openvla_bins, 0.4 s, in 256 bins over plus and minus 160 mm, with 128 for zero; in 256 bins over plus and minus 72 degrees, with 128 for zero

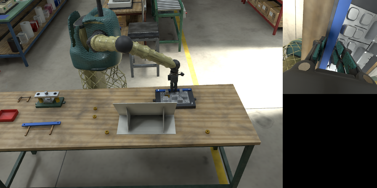R 270 -48 1938, 6 76 64, -1 64 -76, 35. Base. Camera 1276, -5 -77 -64

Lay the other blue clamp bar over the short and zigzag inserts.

128 125 125 128 128 128 79 128 128 128
